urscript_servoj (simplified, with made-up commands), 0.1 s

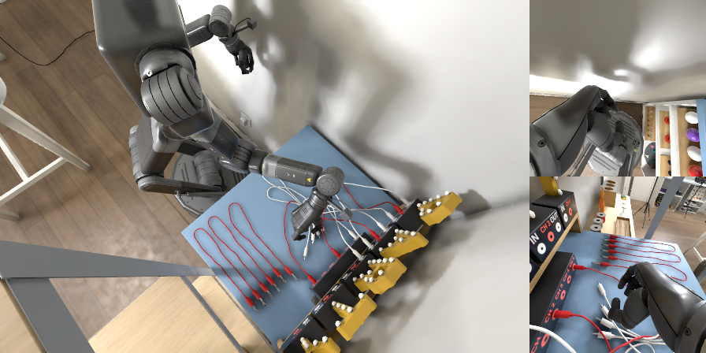R joints 17 2 38 94 -51 -109 126, 276 -541 70, 15 -40 -90, -98 -16 -9, 9, tips 18 30 106, 18 65 108, 6 43 74, -10 40 66, -22 39 59. L joints -16 12 -18 141 5 -100 89, 261 114 110, 3 -64 -77, -54 -66 53, 8, tips 18 -31 106, 18 -63 108, 7 -44 74, -10 -41 66, -21 -39 60. Torso joints 362. Base. Camera 77 -608 940, 13 33 -94, 95 -30 3
right: servoj([0.3002, 0.0307, 0.6599, 1.6340, -0.8899, -1.9044, 2.2046])
right: rq_move(230)
right: set_thumb([0.018, 0.030, 0.106])
right: set_index([0.018, 0.065, 0.108])
right: set_middle([0.006, 0.043, 0.074])
right: set_ring([-0.010, 0.040, 0.066])
right: set_little([-0.022, 0.039, 0.059])
left: servoj([-0.2736, 0.2098, -0.3142, 2.4531, 0.0836, -1.7457, 1.5477])
left: rq_move(235)
left: set_thumb([0.018, -0.031, 0.106])
left: set_index([0.018, -0.063, 0.108])
left: set_middle([0.007, -0.044, 0.074])
left: set_ring([-0.010, -0.041, 0.066])
left: set_little([-0.021, -0.039, 0.060])
set_torso([0.362])
set_base([0.000, 0.000, 0.0000])

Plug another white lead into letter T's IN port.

right: servoj([0.3715, 0.0558, 0.7277, 1.4847, -0.9119, -1.9053, 2.3512])
right: rq_move(231)
right: set_middle([0.006, 0.044, 0.074])
right: set_little([-0.021, 0.039, 0.059])
left: rq_move(234)
left: set_index([0.018, -0.064, 0.108])
left: set_middle([0.007, -0.043, 0.074])
left: set_ring([-0.010, -0.040, 0.065])
set_base([0.000, 0.000, 0.0005])
